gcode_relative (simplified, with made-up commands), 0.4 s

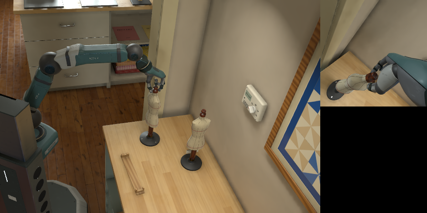R 335 -530 338, -8 -5 -100, 55 -83 0, 15, tips 8 25 123, 17 66 124, 7 45 63. Base. Camera -916 -901 1330, 74 20 -64, 34 -94 10

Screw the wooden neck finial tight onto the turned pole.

G91 G1 X2.1 Y0.9 Z0.7 A-5.4 B7.4 C11.9 S18.1
M100 (thumb) 5.2 -2.2 0.7
M100 (index) -1.6 4.3 0.8
M100 (middle) 0.0 -1.1 8.8
